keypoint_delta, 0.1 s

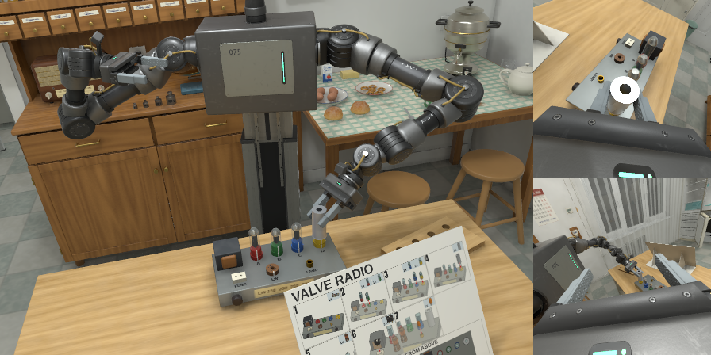R -325 389 1185, 96 7 -27, -27 2 -96, 110. L 82 768 1012, -70 57 -43, -53 0 85, 38. Base. Camera 912, -4 53 85, 100 7 0

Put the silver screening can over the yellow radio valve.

R500500500 L500515500503499495496499505 B500500500
